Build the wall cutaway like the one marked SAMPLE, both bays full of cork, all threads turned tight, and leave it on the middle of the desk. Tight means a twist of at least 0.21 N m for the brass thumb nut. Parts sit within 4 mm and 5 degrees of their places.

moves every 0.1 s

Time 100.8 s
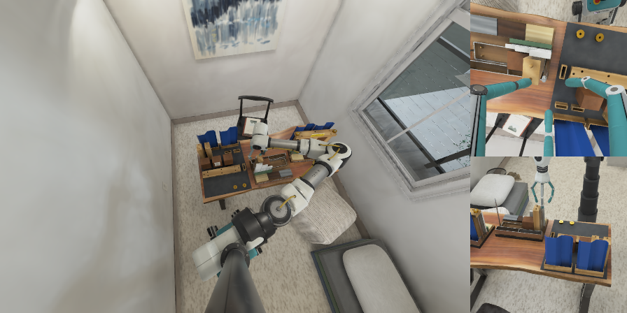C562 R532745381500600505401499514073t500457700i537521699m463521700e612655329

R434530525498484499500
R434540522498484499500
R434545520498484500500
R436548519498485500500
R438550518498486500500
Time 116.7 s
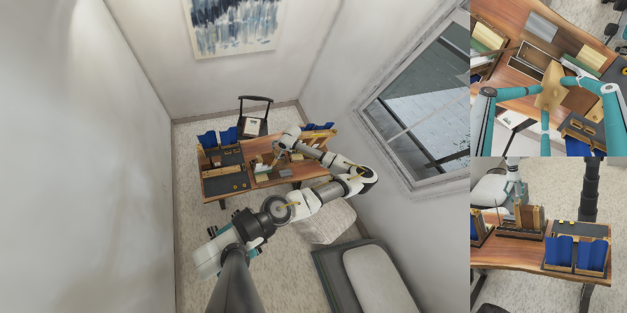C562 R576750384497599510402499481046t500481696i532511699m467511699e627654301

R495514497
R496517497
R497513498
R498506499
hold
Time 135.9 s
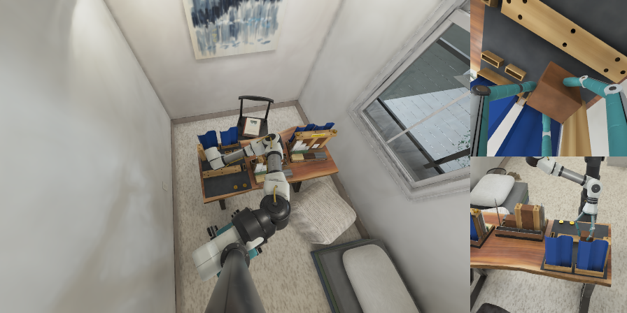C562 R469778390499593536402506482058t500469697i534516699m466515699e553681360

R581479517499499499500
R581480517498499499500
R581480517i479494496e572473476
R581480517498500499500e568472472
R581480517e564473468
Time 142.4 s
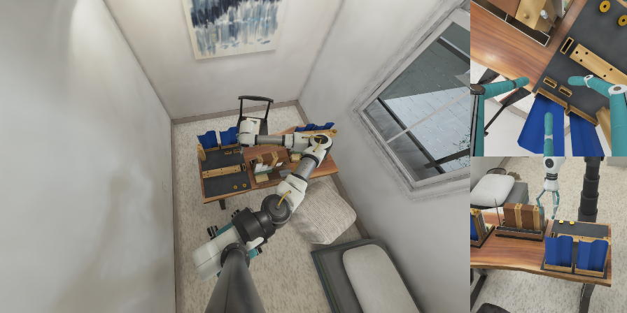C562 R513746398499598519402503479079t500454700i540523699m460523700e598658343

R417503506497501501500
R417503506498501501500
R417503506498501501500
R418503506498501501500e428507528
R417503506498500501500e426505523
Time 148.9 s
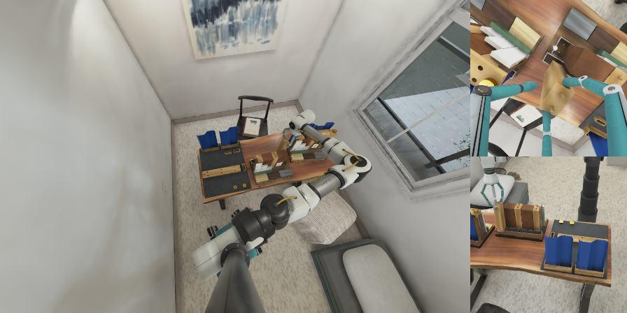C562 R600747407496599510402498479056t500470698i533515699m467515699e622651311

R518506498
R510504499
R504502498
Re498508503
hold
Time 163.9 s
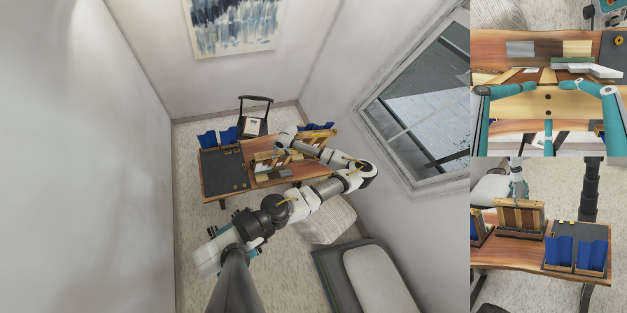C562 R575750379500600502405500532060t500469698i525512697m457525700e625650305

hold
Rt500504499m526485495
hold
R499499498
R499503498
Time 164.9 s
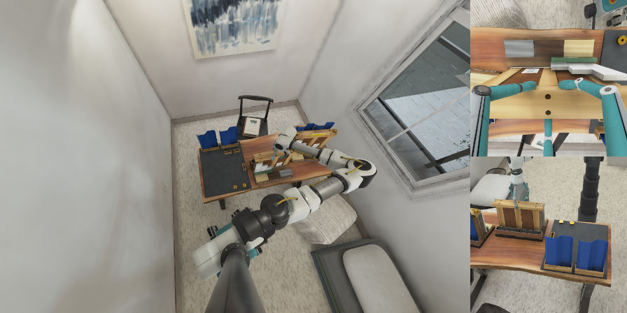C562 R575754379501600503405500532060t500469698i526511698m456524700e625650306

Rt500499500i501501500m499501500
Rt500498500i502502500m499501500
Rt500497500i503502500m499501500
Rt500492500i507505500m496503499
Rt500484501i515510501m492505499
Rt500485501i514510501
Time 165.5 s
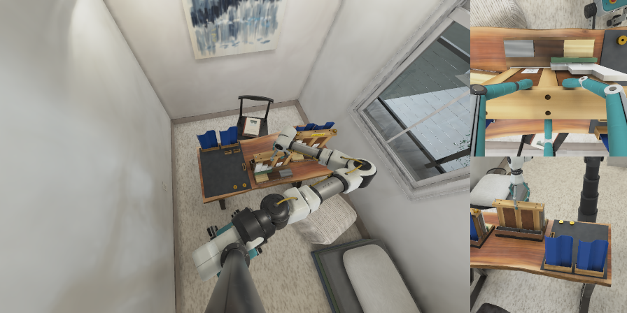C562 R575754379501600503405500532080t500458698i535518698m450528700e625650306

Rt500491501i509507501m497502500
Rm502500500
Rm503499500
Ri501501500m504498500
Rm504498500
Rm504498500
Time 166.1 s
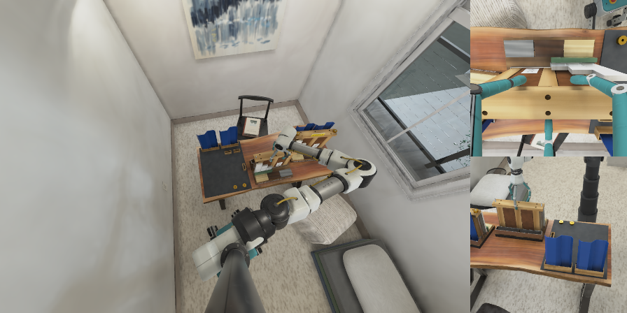C562 R575754379501600503405500532093t500449699i544525699m450529699e625650306

Rm504498500
Rm504498500
hold
hold
R500492499
R500486498m502499500
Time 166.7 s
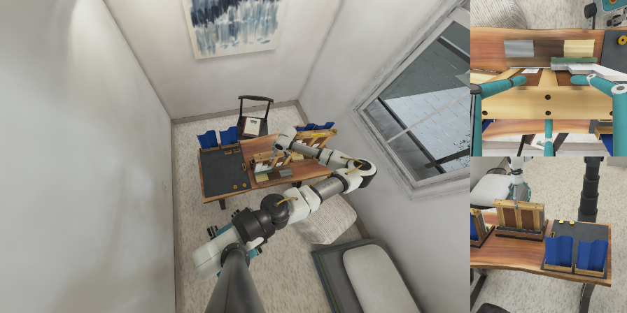C562 R575754379501600503405500532090t500449699i544525699m454527699e625650306

R500480497m502498500e504501493
R499479493t500503500i497499500m501499500e504503491
R499481488500499500500t500508500i492496500e504501488
R499486480500496500500t500512500i489494500m499501500
R500492467500492500500t500512500i490494500
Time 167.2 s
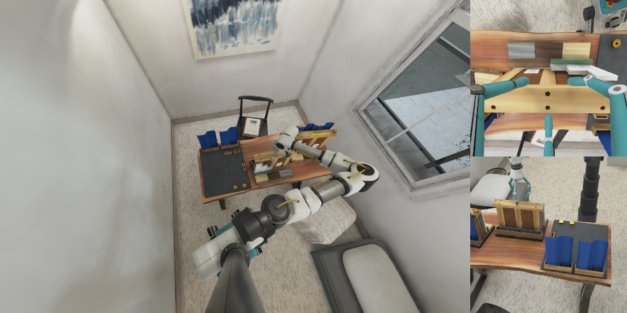C562 R575748377501600503405500530078t500457699i537521699m456526699e626651302

R500498455499487500500t500512500i490494500
R499507450499484500500t500501500i499499500m503498500
R497518453499482500500t500505499i493496499m512493499
R492535460499479499500t500503500i499499500m502499500e503496490
R486549468499476499500t500504500i497498500m502499500e499501507
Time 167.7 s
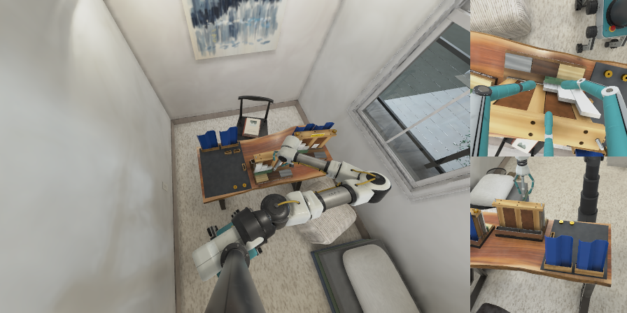C562 R574752359500600502400500509058t500469699i527515699m462522699e629647291

R475559474499473499500t500503501i498499501m504497501e494506527
R464561479499471500500m510494500e488511543
R451557483499471500500m510494500e480518556
R442550486499472500500t500502500i498499500m502499500
R433543486500474500500t500510497i488493497m510495498
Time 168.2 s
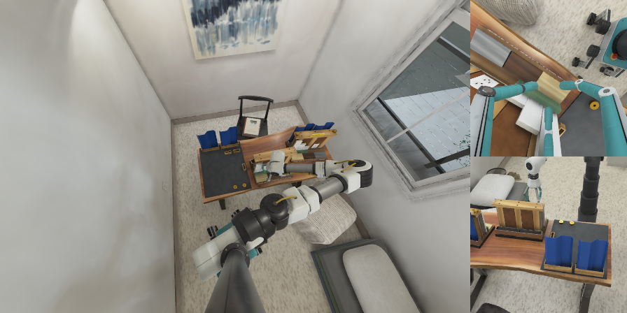C562 R559776350501600501405501469048t500472700i525514700m470517699e623652309

R428537486500476500500t500499500i500501500m505497500
R425534484500477501500i503502501e454533563
R427532484500479501500
R434531485500483501500t500499500
R444531486500487500500i501500500
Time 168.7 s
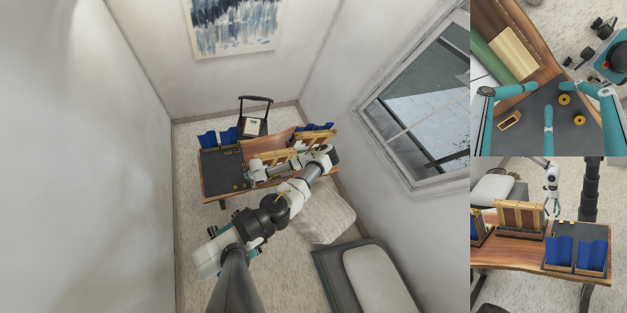C562 R530792344500600501420500440044t500471700i524514700m475514699e604667336

R460528489500492500500
R475524493
R488515496
hold
R498501498
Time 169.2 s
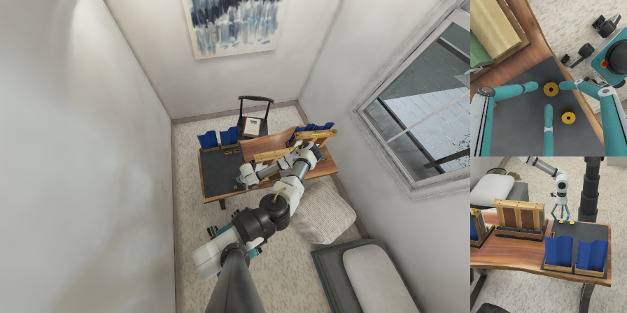C562 R519801342500600500425500434044t500472700i524514700m475514699e594676343

hold
R499499499
R500499499
hold
hold
R501499499
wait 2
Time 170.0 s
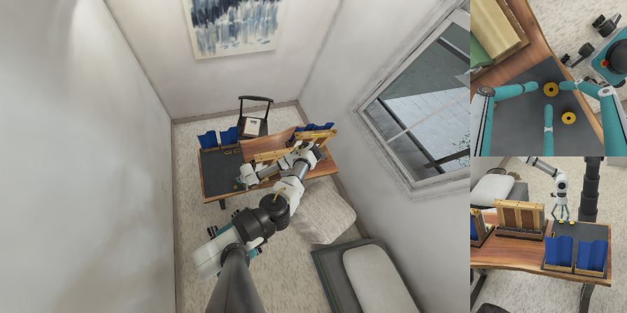C562 R519801342500600500425500434044t500472700i524514700m475514699e594676343

R500499499
R500499499
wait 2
R499503496
R498508494t500503500i497498500m502499500
R498513494t500509500i492496500m507496500
R499515496t500503500i498499500m502499500
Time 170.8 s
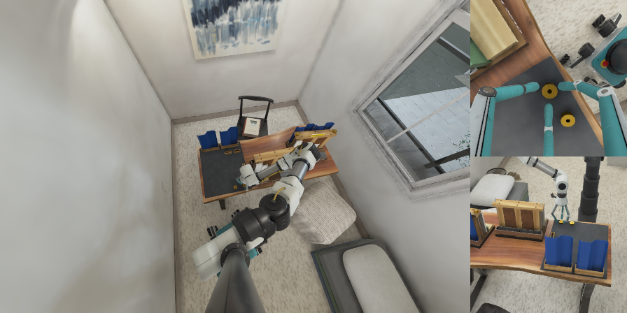C562 R519803341500600500425500434036t500476700i521512700m478513699e593677344

R499511498t500505498i493496498m507496498
Rt500503500i498498500m502499500
Ri496498500m503498500
Rt500498501i502501501m502499501
Rt500497500i502501500m503498500
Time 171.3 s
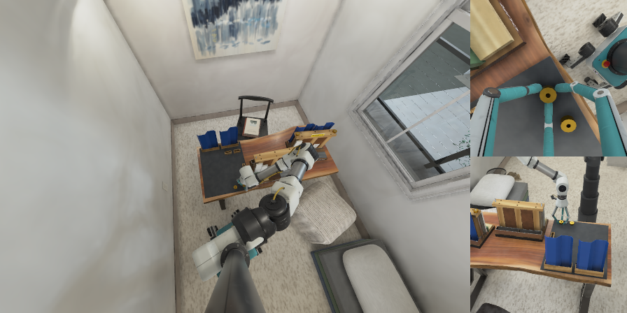C562 R519806341500600500425500434028t500479700i518510700m483510699e592679344

Rt500505499i495497499m504498499
Rt500511497i488493496m508495497
Rt500513496i485491495m512493495
R500493499500499500500t500510497i488492496m510494496
R501482501m510493496
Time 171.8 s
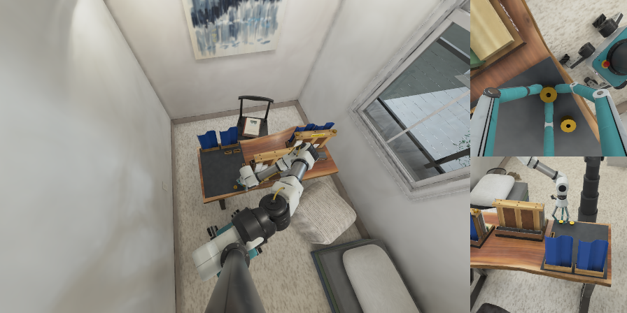C562 R519806341500600500425500434024t500481699i516510699m485509699e592679344

R504466506500492500500e515477496
R507450514500482500500i488491495m510493496
R511438522500469500500t500510497i486491495m511492496
R513430529500458500500t500512497i485490494m513491495
R515427532500450500500t500513496i483489493m515490494
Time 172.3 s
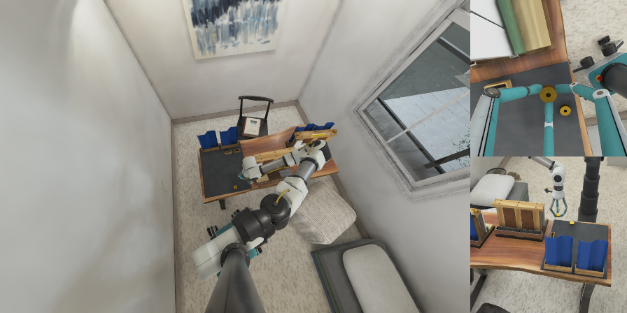C562 R523783349499600500453500412023t500481699i515510699m485509699e600666340

R516426533500444499500
R516426533500440499500
R517425532500438499500
R518429530500440499500
R520436528500444499500
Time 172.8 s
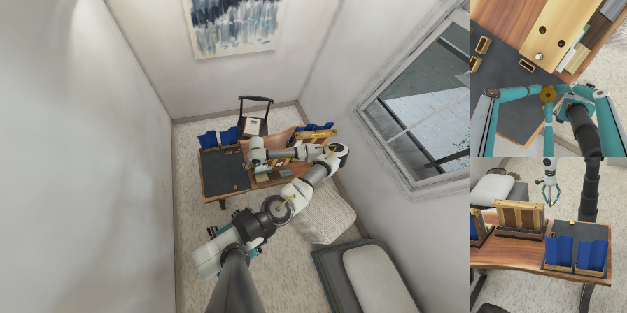C562 R530753363499600500535500406023t500481699i515510699m485509699e611656330

R521449525500452499500
R520463522500462499500
R516480516500473499500
R511495510500483500500
R506504505
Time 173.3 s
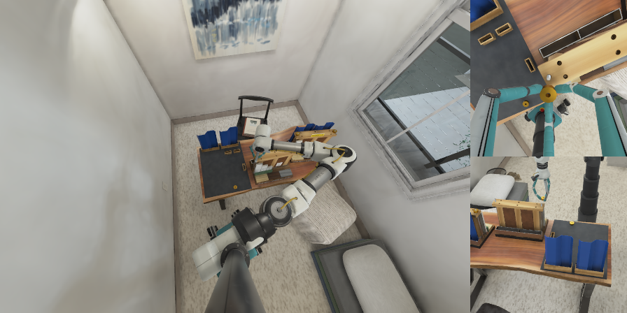C562 R537742371500600500573500431023t500481699i515510699m485509699e615654325

hold
R501502500500499499500
hold
hold
hold
hold
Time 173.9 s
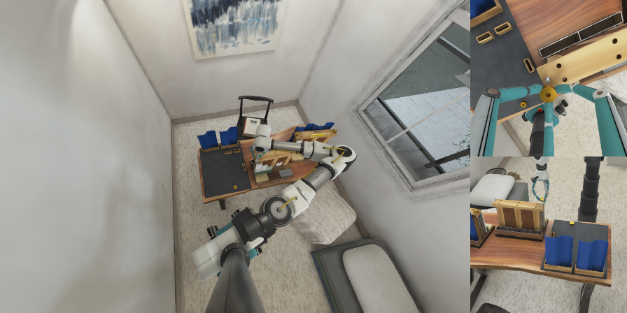C562 R538744372500600500574500433023t500481699i515510699m485509699e615654325

hold
R498498498
hold
hold
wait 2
R500500504
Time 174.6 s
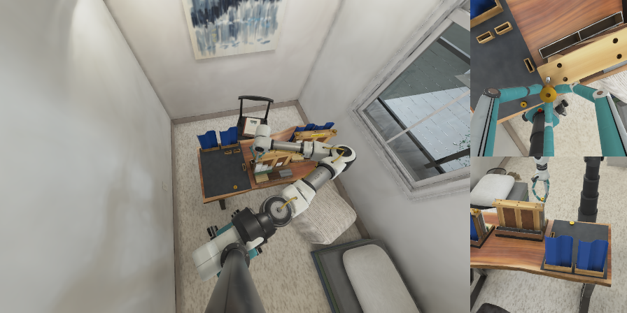C562 R538744372500600500574500433023t500481699i515510699m485509699e615654325

R501500510
R502501512
R501501510
R501502505
R500502501
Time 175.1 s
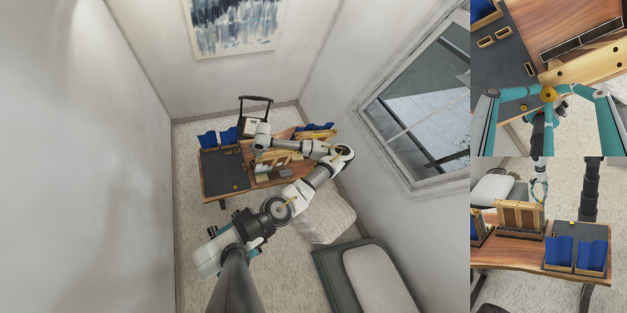C562 R538745376500600500574500433023t500481699i515510699m485509699e614654326

R500505499
R499507498
R499506498
hold
hold
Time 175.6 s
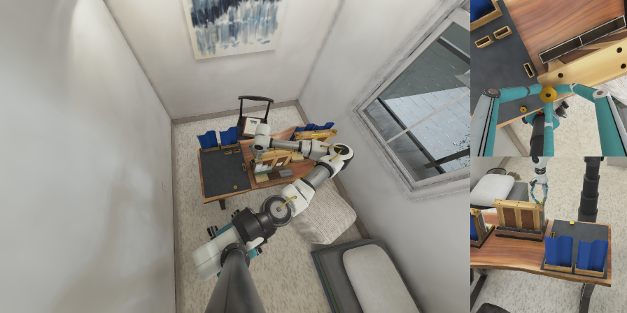C562 R538747376500600500574499433023t500481699i515510699m485509699e613655327

hold
R500503498501488500500
R500507498500481500500
R500507498500502500500
R500503499500534501500
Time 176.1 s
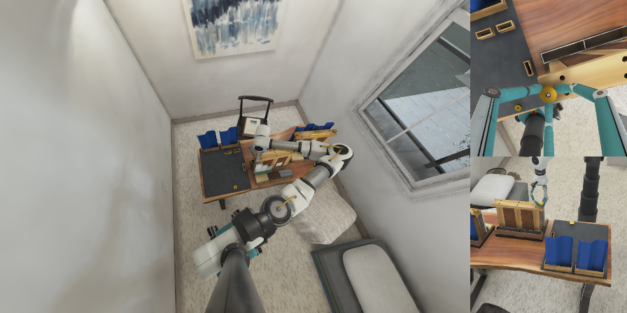C562 R539749376500600500578500438023t500482699i515510699m486509698e613655327

R499500498500562501500
R499500498500573500500
R499500498500577500500
R499500499500578500500
R499500499500578500500
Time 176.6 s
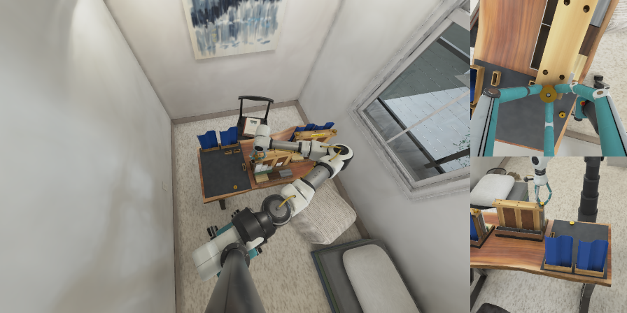C562 R538749376500600500487500401023t500482699i516509699m486509698e613655327

R499500499500578500500t499513496i484490494m513489494
R499500499500578500500
R499500499500578500500
R499500499500578500500
R500500499500578501500e502498499
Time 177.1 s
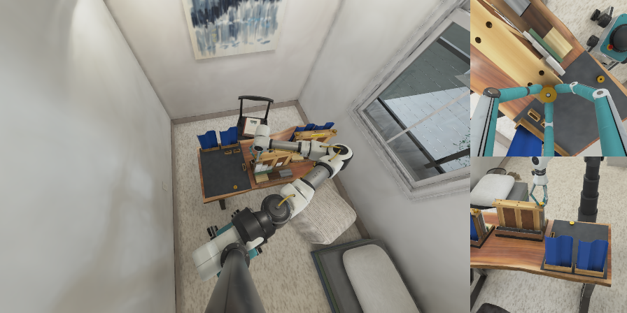C562 R538749376500600500406500467023t500481699i516509699m486509698e613655327

R500500499500578501500
R500500499500578501500
R500500499500578500500
R500500499500578500500
R500500499500578500500
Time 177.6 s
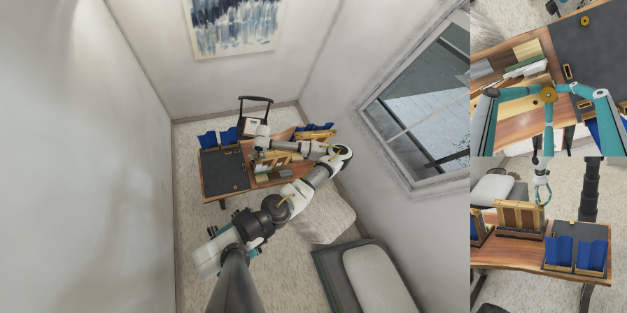C562 R538750377500600500429500570023t500481699i516509699m486509698e613656327

R500500498500578500500
R500500498500578501500
R500500498500578501500
R500500498500578501500t499514496i484491494m513489495
R500500498500577500500
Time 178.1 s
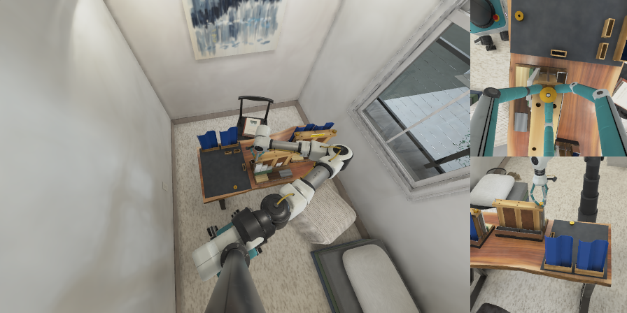C562 R539750377500600500531500595023t500481699i515510699m486509698e613656327

R500500498500577500500
R500500498500577500500
R500500498500578500500
R500500498500575500500t499510497i488493496m510491496
R499500498500557500500t500504499i496498499m504497499
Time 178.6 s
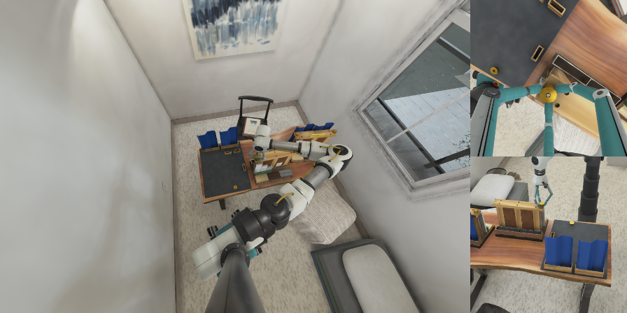C562 R539750376500600500599500517023t500481699i515510699m485509698e613656327

R499500498500536500500t500499500i501500500m499500500
R499500498500517500500t500499500i501501500m499501500
Rt500498500i501501500m498500500
Rt500498500i502501500m498501500
Rt500495500i505503500m495503500
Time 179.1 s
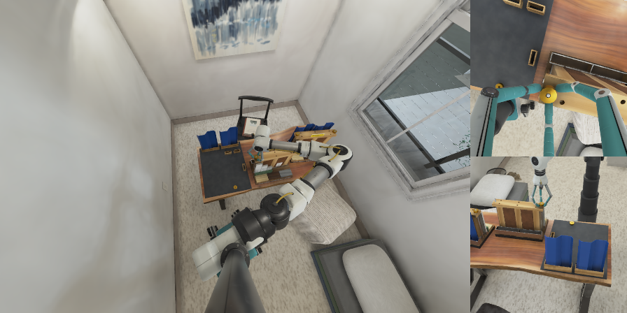C562 R539750376500600500600500495030t500478699i518511699m482511699e613656327

Rt500494500i506503500m494503500
Ri505502500m495503500
R500497499
R500488498t500499501m498501501
R498480497
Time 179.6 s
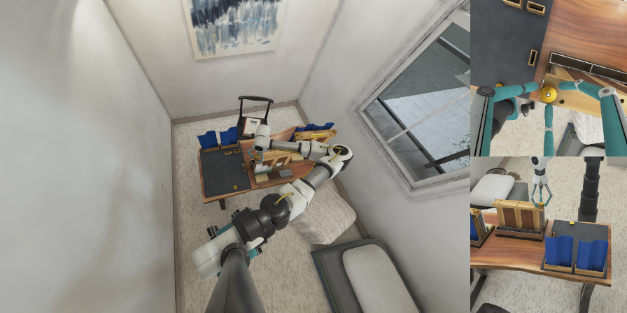C562 R539749376500600500600500495043t500472700i524514699m476514699e613656327

R492476494500495500500
R485479489500489500500
R476489484500478500500
R470501478500468500500
R466517473500456500500
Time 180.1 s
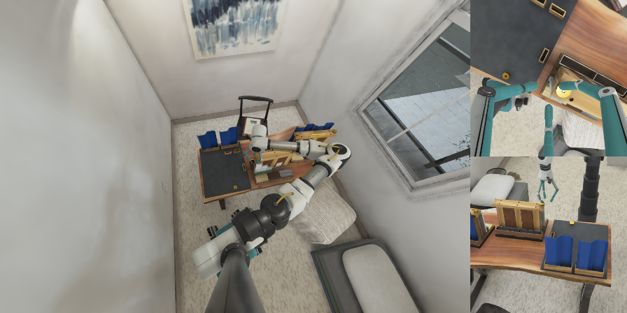C562 R531744371500600500598500521044t500472700i524514699m475515700e612656329

R465531468500447500500
R466543466500440500500
R467549465500436500500
R469552465500434500500e480521518
R470553464500433500500
